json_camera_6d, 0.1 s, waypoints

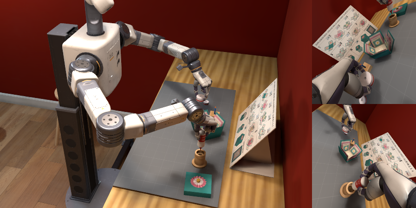R 196 132 1523, 0 82 57, 70 -40 59, 25, tips 15 26 124, 24 65 126, 6 66 125, -10 43 57, -21 41 52. L 239 -41 1893, 0 83 55, -69 -40 60, 25, tips 15 -19 124, 15 -74 126, 6 -43 67, -10 -40 60, -21 -40 54. Base. Camera 1123, 1 -83 -55
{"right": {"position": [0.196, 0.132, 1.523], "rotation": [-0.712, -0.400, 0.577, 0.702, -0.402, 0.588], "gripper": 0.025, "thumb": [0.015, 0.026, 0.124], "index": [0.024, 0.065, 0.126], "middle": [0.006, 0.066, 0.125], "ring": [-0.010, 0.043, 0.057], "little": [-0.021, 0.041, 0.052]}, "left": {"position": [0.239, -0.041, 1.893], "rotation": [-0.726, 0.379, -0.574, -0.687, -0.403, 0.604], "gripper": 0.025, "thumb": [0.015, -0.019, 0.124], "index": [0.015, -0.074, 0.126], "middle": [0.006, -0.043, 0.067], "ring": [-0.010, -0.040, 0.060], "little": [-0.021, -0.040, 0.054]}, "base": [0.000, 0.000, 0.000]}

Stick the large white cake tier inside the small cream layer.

{"right": {"position": [0.197, 0.132, 1.523], "rotation": [-0.713, -0.393, 0.581, 0.701, -0.394, 0.594], "gripper": 0.010, "thumb": [0.017, 0.034, 0.122], "index": [0.023, 0.060, 0.124], "middle": [0.006, 0.063, 0.124], "ring": [-0.010, 0.043, 0.057], "little": [-0.021, 0.042, 0.051]}, "left": {"position": [0.247, -0.026, 1.801], "rotation": [-0.534, 0.467, -0.705, -0.845, -0.303, 0.440], "gripper": 0.010, "thumb": [0.016, -0.028, 0.122], "index": [0.016, -0.064, 0.124], "middle": [0.006, -0.043, 0.064], "ring": [-0.010, -0.041, 0.057], "little": [-0.021, -0.041, 0.052]}, "base": [0.000, 0.000, 0.000]}
